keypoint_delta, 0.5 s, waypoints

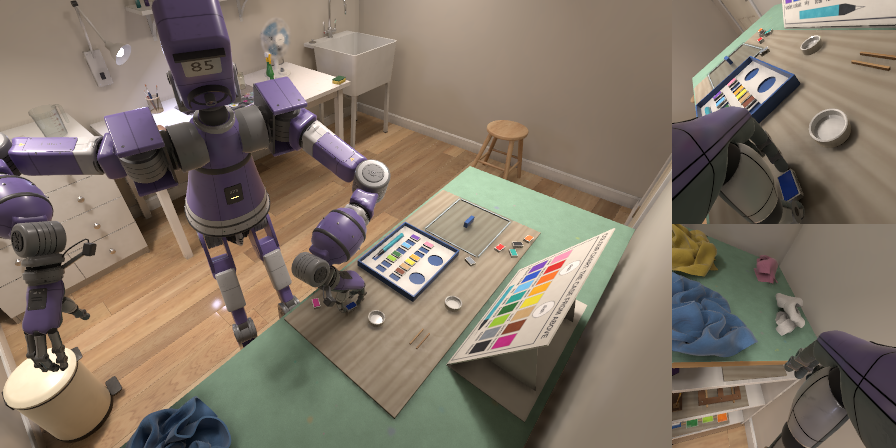R -574 667 421, 0 100 0, 10 0 -100, 96, tips 15 -12 123, 21 106 124, 4 106 125, -13 107 122. L 19 830 618, 0 100 0, -85 0 -53, 21, tips 14 -21 124, 15 -72 126, 7 -43 74, -10 -40 66. Base. Camera 854, -2 65 76, 100 3 0

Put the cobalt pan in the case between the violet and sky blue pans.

R500500500t500500500i500500500r500500500 L500500500518500511482500489t501495500i500508500m500500500r500500500 B500500500
